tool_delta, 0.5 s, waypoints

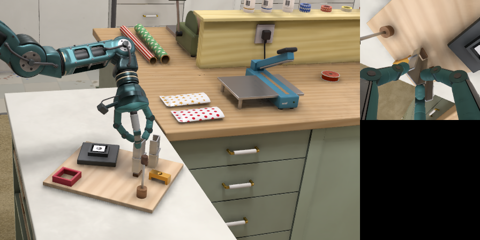R -55 754 1456, 19 98 -6, -20 10 97, 29, tips 0 -30 152, 9 5 145, -25 15 152. Base. Camera 877, 4 43 90, 100 -9 0

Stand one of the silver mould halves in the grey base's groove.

R492495488497500535485t500515495i500500500m517490492
